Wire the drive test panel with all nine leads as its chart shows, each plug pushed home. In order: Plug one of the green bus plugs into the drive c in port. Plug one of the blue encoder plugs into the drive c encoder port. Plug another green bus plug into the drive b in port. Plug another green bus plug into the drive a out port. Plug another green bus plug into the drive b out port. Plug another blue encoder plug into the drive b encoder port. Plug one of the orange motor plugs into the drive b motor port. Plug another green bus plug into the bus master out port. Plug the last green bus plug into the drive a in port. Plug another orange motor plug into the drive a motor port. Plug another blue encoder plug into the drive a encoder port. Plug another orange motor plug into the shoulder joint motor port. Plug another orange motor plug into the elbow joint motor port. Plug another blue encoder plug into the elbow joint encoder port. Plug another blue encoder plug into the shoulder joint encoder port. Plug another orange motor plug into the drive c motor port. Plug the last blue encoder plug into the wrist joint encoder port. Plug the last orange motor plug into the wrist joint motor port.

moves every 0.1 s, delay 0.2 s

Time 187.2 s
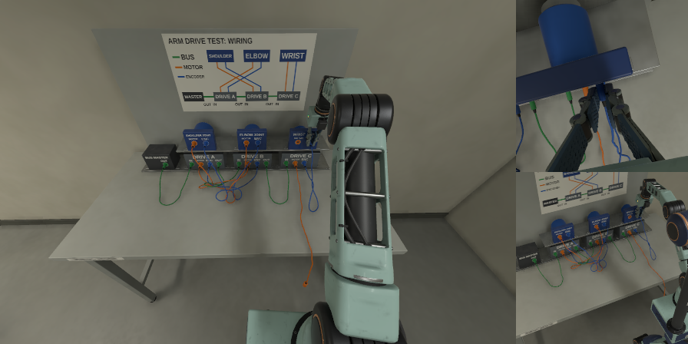C543 R566620432500596528600500500012e548541328

hold
R500497497500500500495
R500493490
R500488477
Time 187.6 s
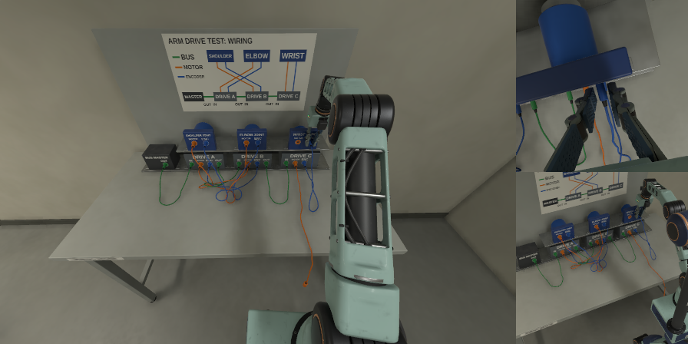C543 R566620432499596528600501500022e548541328

R500486461499499499500
R500489448497499499500
R499496440496500500500
R499504438495500501500
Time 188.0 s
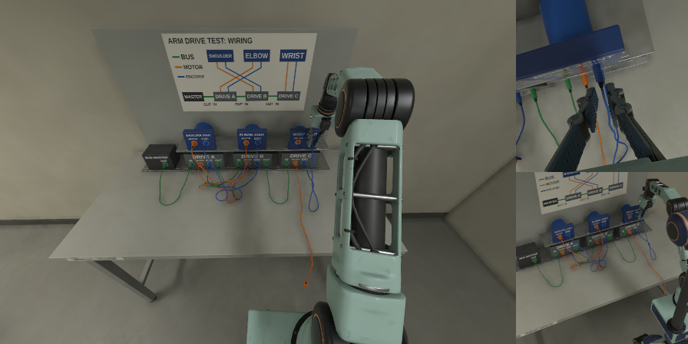C543 R566616423500596528600500501017e547531319

R499510437494500500500
R499515438493500500500
R498519439492499500500
R499523441492499500500
